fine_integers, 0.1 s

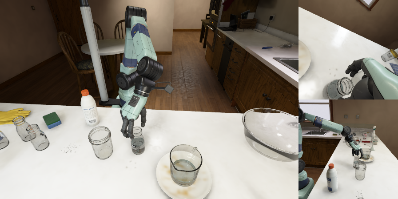R 176 -489 120, 0 0 -100, -50 -86 0, 59, tips 15 10 125, 24 84 126, 6 85 125, -10 40 66, -21 39 60. Camera 291 -930 554, -12 83 -55, 99 12 -3
17642,-48930,11977,-30294,8151,17,5900,1522,1033,12485,2363,8406,12556,597,8460,12524,-986,4001,6592,-2134,3924,5964

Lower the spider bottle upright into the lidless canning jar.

17632,-48912,11860,-30295,8148,21,6009,1531,921,12487,2353,8390,12549,596,8492,12528,-990,4006,6605,-2105,3928,5979
